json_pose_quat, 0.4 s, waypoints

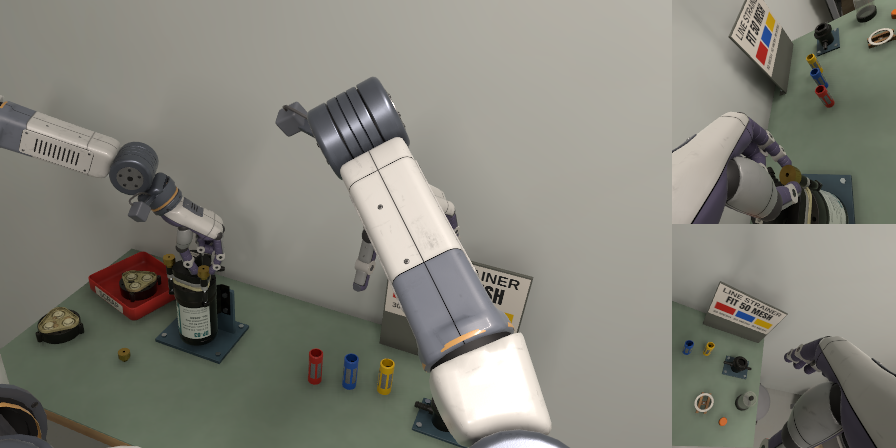R 513 -216 474, 0 0 -100, 100 0 0, 96, tips 15 -12 123, 21 106 124, 4 106 125, -13 107 122, -28 104 102. L 567 228 207, -1 0 -100, -76 65 1, 7, tips 15 -32 124, 16 -62 125, 6 -45 63, -10 -43 56, -22 -41 51. Camera 13 -544 875, 66 55 -52, 67 -74 6
{"right": {"position": [0.513, -0.216, 0.474], "rotation": [0.001, 0.707, 0.707, 0.000], "gripper": 0.096, "thumb": [0.015, -0.012, 0.123], "index": [0.021, 0.106, 0.124], "middle": [0.004, 0.106, 0.125], "ring": [-0.013, 0.107, 0.122], "little": [-0.028, 0.104, 0.102]}, "left": {"position": [0.567, 0.228, 0.207], "rotation": [0.003, 0.417, -0.909, -0.002], "gripper": 0.007, "thumb": [0.015, -0.032, 0.124], "index": [0.016, -0.062, 0.125], "middle": [0.006, -0.045, 0.063], "ring": [-0.010, -0.043, 0.056], "little": [-0.022, -0.041, 0.051]}}

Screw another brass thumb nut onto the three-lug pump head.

{"left": {"position": [0.566, 0.227, 0.206], "rotation": [0.003, 0.142, -0.990, -0.001], "gripper": 0.000, "thumb": [0.017, -0.047, 0.119], "index": [0.018, -0.047, 0.120], "little": [-0.021, -0.041, 0.051]}}
